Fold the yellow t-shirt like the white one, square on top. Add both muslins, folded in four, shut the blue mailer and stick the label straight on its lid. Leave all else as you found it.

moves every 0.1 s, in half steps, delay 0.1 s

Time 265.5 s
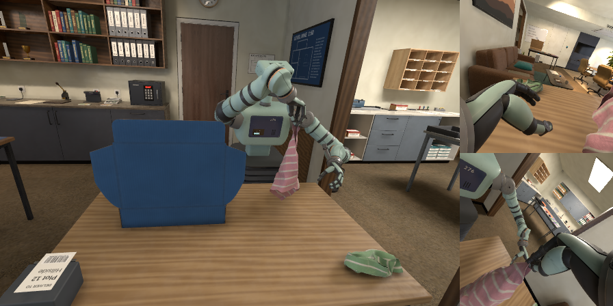C520 R562542451515599508588483545000t511539603i519541605m503537603e497538484 L604603456423550460454500589044t512488605i518433605m503432605e668604552

hold
hold
hold
hold
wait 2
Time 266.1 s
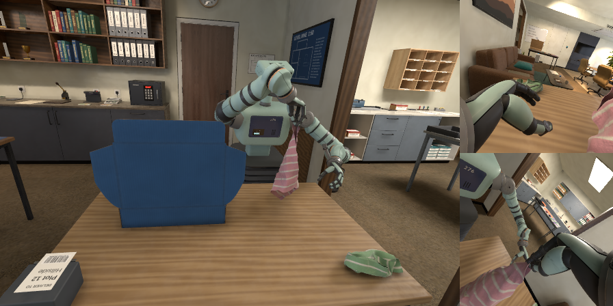C520 R562542451515599508588483545000t511539603i519541605m503537603e497538484 L604603456423550460454500589044t512488605i518433605m503432605e668604552

hold
hold
hold
hold
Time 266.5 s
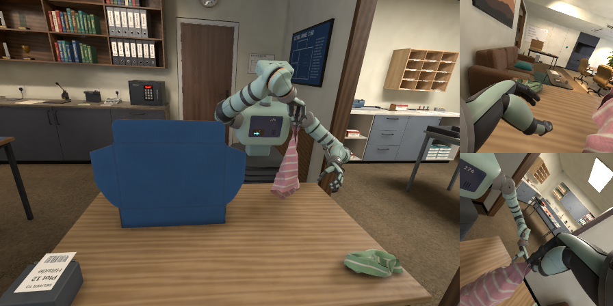C520 R562542451515599508588483545000t511539603i519541605m503537603e497538484 L604603456423550460454500589044t512488605i518433605m503432605e668604552

hold
hold
hold
hold
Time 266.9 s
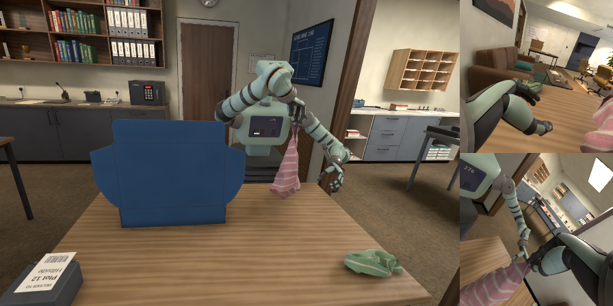C520 R562542451515599508588483545000t511539603i519541605m503537603e497538484 L604603456423550460454500589044t512488605i518433605m503432605e668604552

R498498507e508512497 L498496494500506500500
R497498511e505516496 L497494486500512500500
R497498516e499514496 L499492479498516501500
R496496520e495514497 L498492473499520503500
